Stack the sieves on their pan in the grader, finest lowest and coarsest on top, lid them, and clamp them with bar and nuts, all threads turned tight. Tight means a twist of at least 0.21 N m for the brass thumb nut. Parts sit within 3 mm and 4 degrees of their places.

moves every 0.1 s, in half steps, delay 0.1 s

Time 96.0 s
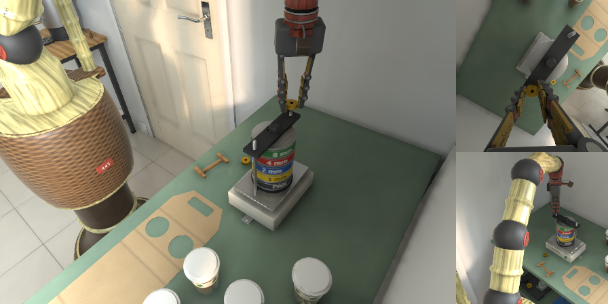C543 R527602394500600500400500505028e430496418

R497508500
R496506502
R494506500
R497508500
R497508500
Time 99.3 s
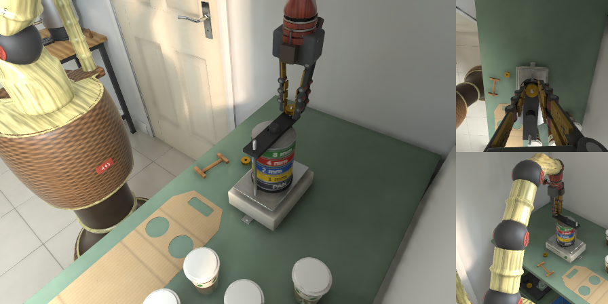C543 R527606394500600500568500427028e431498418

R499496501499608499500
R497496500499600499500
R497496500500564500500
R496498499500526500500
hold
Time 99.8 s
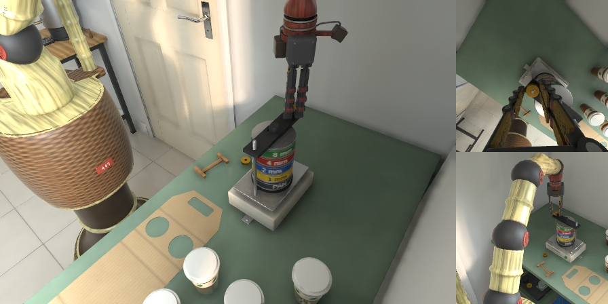C543 R527606394500600500500500400038e431498418

hold
hold
hold
R496496502500452500500
R496496502501406501500
R497496500501386501500
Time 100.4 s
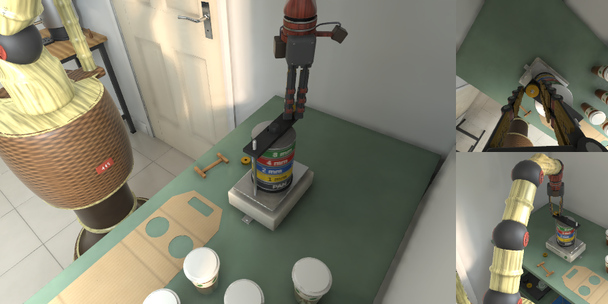C543 R527606394500600500510500400038e431497418

R496496499501386499500
R496496499501386499500
R496494499501386499500
R496494499500386500500
R496496499500386500500
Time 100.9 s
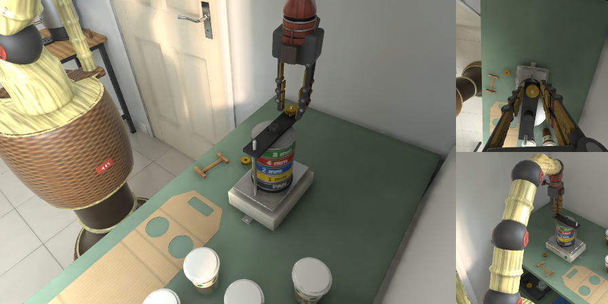C543 R527606394501600500591500458038e431497418

R497496500501386501500
R499496499501386501500
R497496497501386499500
R496496499501386499500
R496496499500386500500
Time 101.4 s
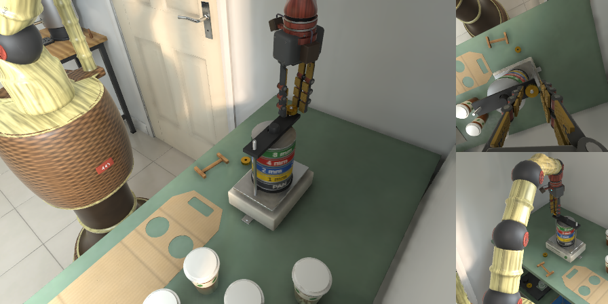C543 R527606394501600500575499566038e431497417

R497496500500384500500
R497496500500384500500
R497496500500386500500
R497496500501386501500
R497496500501386501500
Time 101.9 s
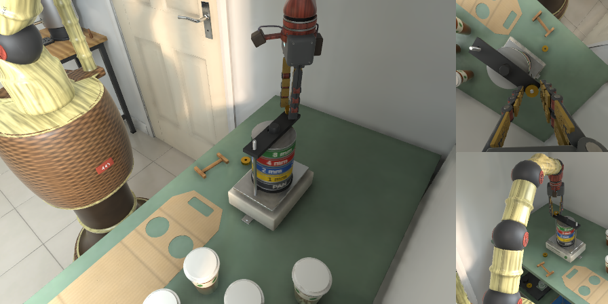C543 R527606394500600500491500600038e431498418

R497496500501386499500
R497496500501386499500
R496496499501386499500
R496496499500386500500
R497496500500386500500
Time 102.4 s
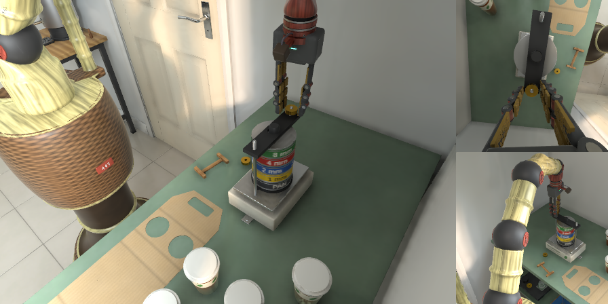C543 R527606394500600500405500532038e431498418

R497496500500386500500
R497496500501386499500
R497496500503386500479
R496494499500386500500
R496496499500392500500
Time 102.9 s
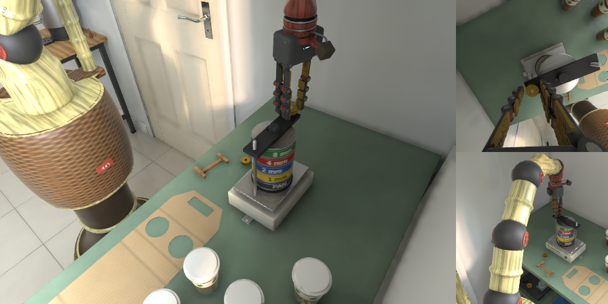C543 R527606394500600500425500434038e431498418

R496496502501432499500
R497496500501474499500
R497496500500496500500
hold
hold
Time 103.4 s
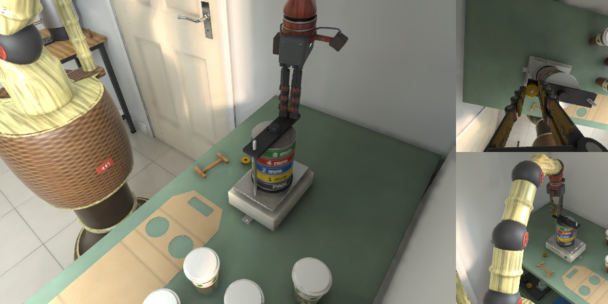C543 R527606394500600500457500409028e431498418

hold
R497496500500544500500
R497496500500588500500
R497496500499606499500
R496496499499606499500
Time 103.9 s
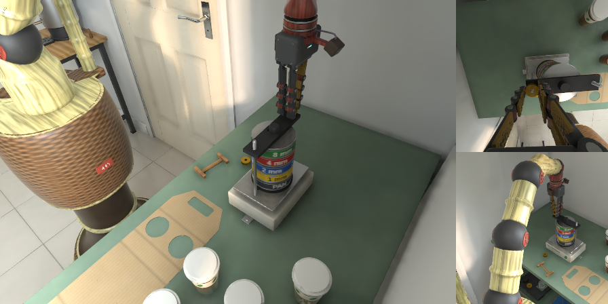C543 R527606394500600500425500434028e431498418

R496496499500606500500
R496496499500606500500
R496496499500608500500
R494496500499608501500
R494496500499608501500
